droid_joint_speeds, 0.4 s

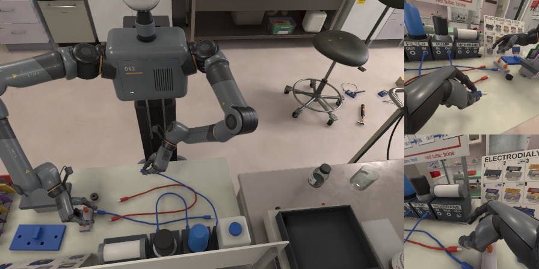R joints 78 84 -126 97 -119 -22 -97, 490 -265 954, 6 68 -73, 100 -9 0, 19, tips 26 20 124, 26 72 125, 6 40 65, -13 38 59. L joints 77 31 -140 123 -30 -66 -171, 292 -56 921, -6 -67 -74, -100 3 6, 0, tips 25 -42 123, 25 -65 127, 6 -40 65, -13 -38 59. Torso joints 793. Base. Camera 918 36 1937, -61 14 -78, 15 99 6

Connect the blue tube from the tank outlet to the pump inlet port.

[0.00, 0.00, 0.00, 0.00, 0.00, 0.00, -0.01, 0.80, 0.000, 0.000, 0.000, 0.000, 0.000, 0.000, 0.000, 0.000, 0.000, 0.000, 0.000, 0.000, -0.01, 0.18, 0.22, 0.32, 0.56, -0.37, 0.03, 1.00, 0.000, 0.000, 0.000, 0.000, 0.000, 0.000, 0.000, 0.000, 0.000, 0.000, 0.000, 0.000, 0.000, 0.000, 0.000, 0.000]
